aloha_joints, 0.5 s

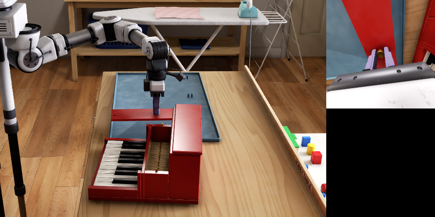R joints -34 99 87 102 80 91 110, 717 -150 88, -1 0 -100, 2 -100 0, 21. Torso joints 601. Base. Camera 654 -1842 843, 5 91 -40, 100 -5 1
[-0.598, 1.725, 1.516, 1.784, 1.402, 1.595, 1.925, 0.19, 0.601, 0.000, 0.000, 0.000]

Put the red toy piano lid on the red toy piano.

[-0.356, 1.852, 1.498, 1.639, 1.284, 1.624, 1.238, 0.00, 0.601, 0.000, 0.000, 0.000]
